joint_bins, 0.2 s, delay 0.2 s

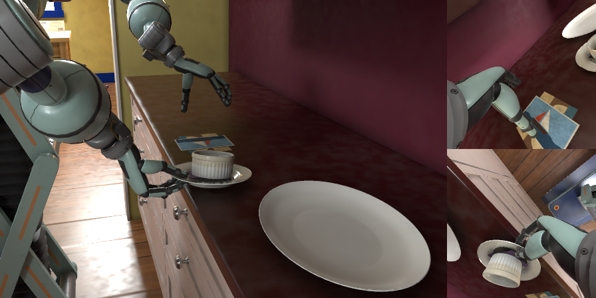R joints 40 77 -99 138 -11 -56 -95, 374 -286 31, 95 20 -23, -21 -12 -97, 0, tips 16 39 125, 27 51 125, 3 55 126, -12 53 121. L joints 90 28 -115 119 24 -60 93, 505 7 108, 17 -7 -98, -89 41 -18, 96, tips 15 12 123, 21 -106 124, 4 -107 125, -13 -107 122. Torso joints 498. Camera 213 -1112 386, 28 90 -33, 96 -29 0

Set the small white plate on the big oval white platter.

125 130 129 131 113 123 134 0 128 128 128 128 129 129 128 128 128 128 128 128 128 128 128 128 128 128 128 255 128 128 128 128 128 128 128 128 128 128 128 128 128
